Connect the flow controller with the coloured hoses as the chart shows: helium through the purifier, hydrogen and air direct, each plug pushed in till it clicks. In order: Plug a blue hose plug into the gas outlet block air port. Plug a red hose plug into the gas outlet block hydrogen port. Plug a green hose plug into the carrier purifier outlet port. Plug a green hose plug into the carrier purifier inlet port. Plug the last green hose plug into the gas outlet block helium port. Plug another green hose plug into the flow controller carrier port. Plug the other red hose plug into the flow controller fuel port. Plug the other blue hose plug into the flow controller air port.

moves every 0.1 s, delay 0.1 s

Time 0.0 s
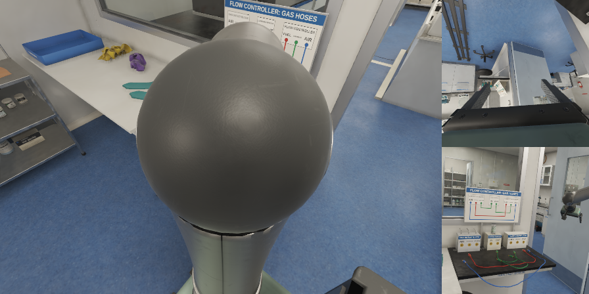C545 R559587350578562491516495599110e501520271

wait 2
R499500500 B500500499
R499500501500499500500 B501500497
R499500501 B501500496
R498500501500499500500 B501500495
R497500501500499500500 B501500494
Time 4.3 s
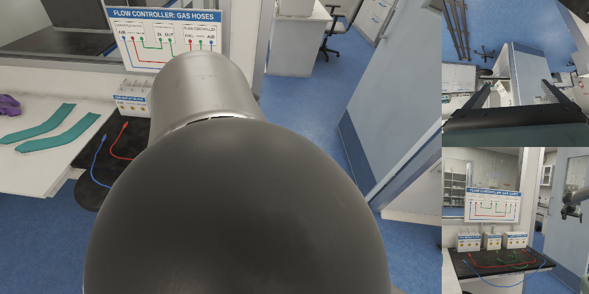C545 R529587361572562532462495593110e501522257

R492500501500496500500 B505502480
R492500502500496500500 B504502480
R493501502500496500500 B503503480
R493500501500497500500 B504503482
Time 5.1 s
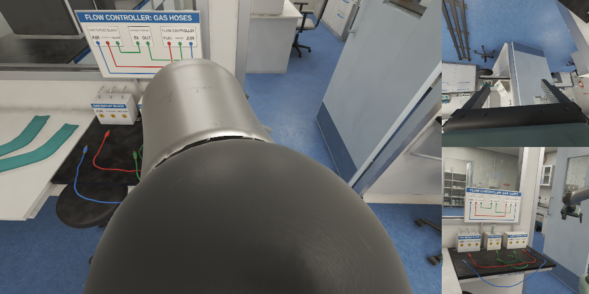C545 R522587362568562540452495588110e501522255

R495500501500497500500 B503502486
R495500500500497500500 B503502487
R495500501500498500500 B502502489
R496499500500498500500 B502502490
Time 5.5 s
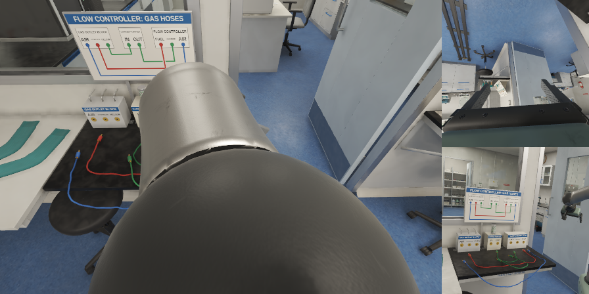C545 R520588363566562543448495585110e502523254

R497500501500498500500 B502501490
R497501501 B501501491
R497500501500499500500 B501501493
R497499500 B501501494
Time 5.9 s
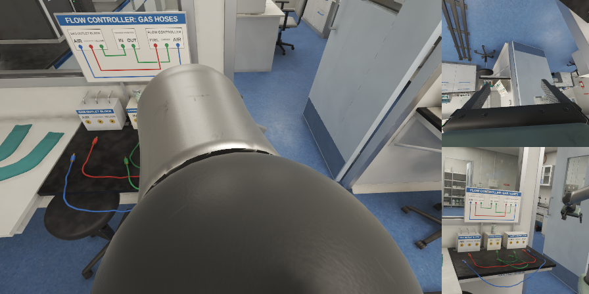C545 R519588363565562545446495584110e502523254

R497500501500499500500 B501501495
R499500499 B501500497
R499501501500499500500 B500501498
hold
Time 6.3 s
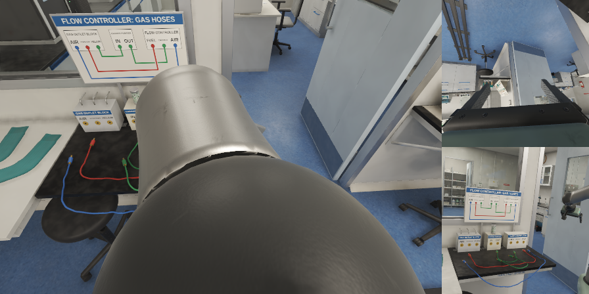C545 R518588363564562546445495583110e502523253

hold
hold
hold
hold
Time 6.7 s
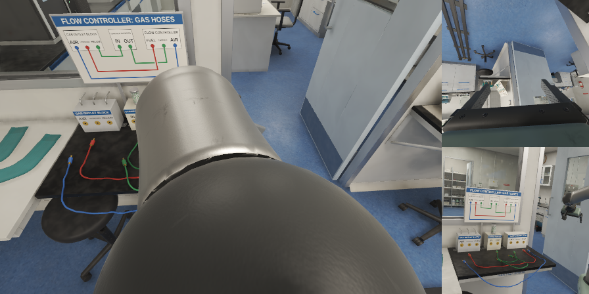C545 R518587363564562546445495583110e502523253

hold
B505504500
B513512500
B519518500
B517516500
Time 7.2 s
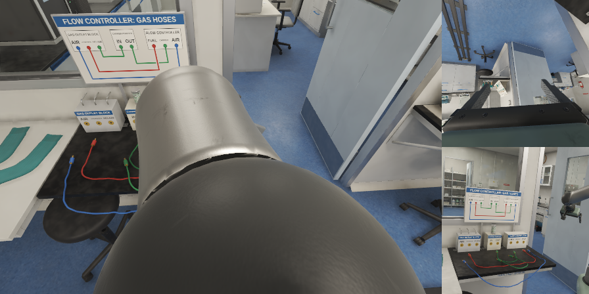C545 R517588363564562546445495583110e500523253

hold
hold
hold
hold
